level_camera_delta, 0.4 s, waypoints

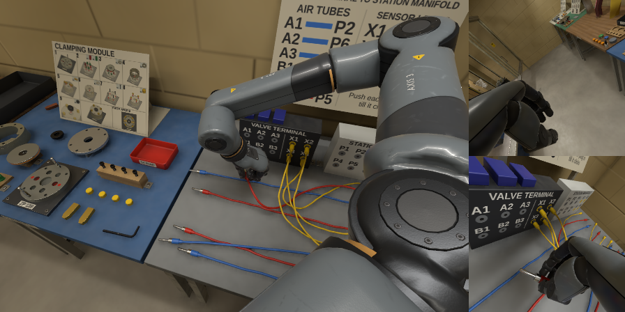R 36 510 390, -15 99 8, 98 14 13, 6, tips 16 36 123, 24 58 125, 6 59 124, -14 43 56. L -541 104 -218, -1 100 0, 99 1 -14, 22, tips 16 -28 124, 25 -66 124, 6 -66 124, -13 -40 66. Base. Head -35 48. Camera 613, 0 74 67, 100 0 0

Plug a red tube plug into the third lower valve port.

R547527514497534503494t504523491i499486495m500490496r500500500 L500500500500500500501t500500500i500500500m500500500r500500499 B500500500
